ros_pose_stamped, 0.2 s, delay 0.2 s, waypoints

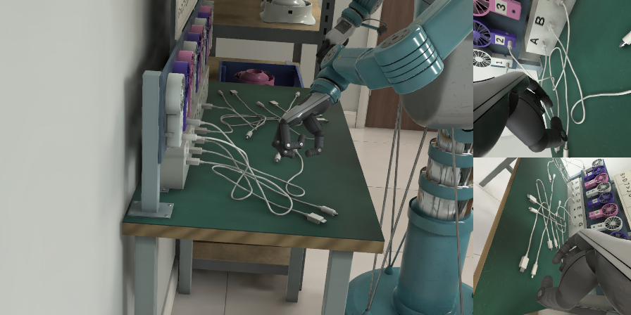R 328 -325 100, 34 -20 -92, 51 86 0, 15, tips 18 26 106, 17 68 108, 7 43 74. L 394 329 66, -17 49 -86, -94 -33 0, 11, tips 17 -28 106, 18 -65 108, 6 -43 74. Base. Camera 453 1626 605, 5 -92 -39, -99 -8 6
right_pose: {position: {x: 0.3276, y: -0.3252, z: 0.1005}, orientation: {x: 0.256, y: 0.945, z: -0.053, w: 0.197}}
right_gripper: {position: 0.0148}
right_thumb: {thumb_x: 0.0176, thumb_y: 0.0258, thumb_z: 0.1065}
right_index: {index_x: 0.0171, index_y: 0.0679, index_z: 0.1077}
right_middle: {middle_x: 0.0066, middle_y: 0.0432, middle_z: 0.0742}
left_pose: {position: {x: 0.3943, y: 0.3295, z: 0.0656}, orientation: {x: -0.786, y: 0.557, z: 0.219, w: 0.155}}
left_gripper: {position: 0.0109}
left_thumb: {thumb_x: 0.0171, thumb_y: -0.0284, thumb_z: 0.1063}
left_index: {index_x: 0.0176, index_y: -0.0653, index_z: 0.1075}
left_middle: {middle_x: 0.0065, middle_y: -0.0433, middle_z: 0.0739}
base: {forward: 0.0000, left: 0.0000, turn_left: 0.000}

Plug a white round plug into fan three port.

right_pose: {position: {x: 0.3285, y: -0.3246, z: 0.1000}, orientation: {x: 0.254, y: 0.945, z: -0.052, w: 0.200}}
right_gripper: {position: 0.0158}
right_thumb: {thumb_x: 0.0179, thumb_y: 0.0253, thumb_z: 0.1062}
right_index: {index_x: 0.0171, index_y: 0.0679, index_z: 0.1076}
right_middle: {middle_x: 0.0066, middle_y: 0.0432, middle_z: 0.0743}
left_pose: {position: {x: 0.3479, y: 0.4059, z: 0.0556}, orientation: {x: -0.890, y: 0.368, z: 0.248, w: 0.103}}
left_gripper: {position: 0.0108}
left_thumb: {thumb_x: 0.0171, thumb_y: -0.0282, thumb_z: 0.1064}
left_index: {index_x: 0.0170, index_y: -0.0654, index_z: 0.1077}
left_middle: {middle_x: 0.0065, middle_y: -0.0433, middle_z: 0.0740}
base: {forward: 0.0000, left: 0.0007, turn_left: 0.000}
